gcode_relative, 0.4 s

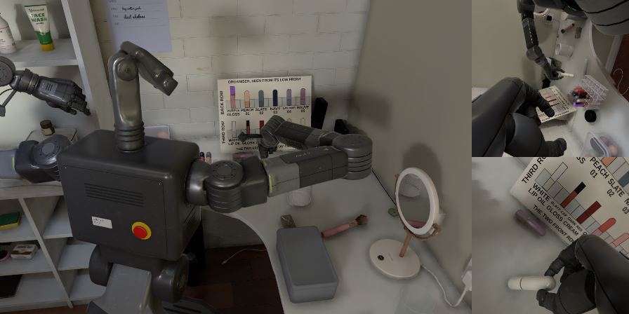R 509 -232 75, 1 -5 -100, 92 39 -1, 7, tips 15 31 124, 15 62 125, 6 44 72, -10 40 64, -21 39 58. L 240 282 351, 59 -10 -80, 4 99 -10, 20, tips 15 -22 125, 16 -71 126, 6 -43 74, -10 -40 66, -21 -39 59. Base. Camera -565 -414 862, 79 21 -58, 26 -97 -1

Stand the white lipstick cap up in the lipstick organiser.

T1 G91 G1 X-12.9 Y36.7 Z35.8 A-3.9 B-2.5 C-4.0 S0.0
T1 M100 (middle) 0.0 0.2 -0.9
T1 M100 (ring) 0.0 1.0 -1.7
T1 M100 (little) -0.3 -0.2 -1.5
T2 G91 G1 X-0.4 Y-0.5 Z0.2 A0.0 B0.0 C0.0 S20.1
